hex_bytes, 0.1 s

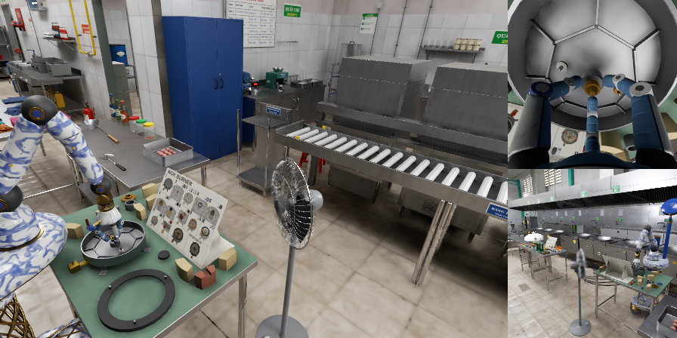R -568 811 968, 1 100 0, -68 0 74, 35, tips 0 -26 146, 23 13 147, -22 13 146. Base. Camera 880, 1 44 90, 100 -3 0

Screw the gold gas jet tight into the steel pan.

8008008007FB7FD562BFD800800800800800800800800800800800800
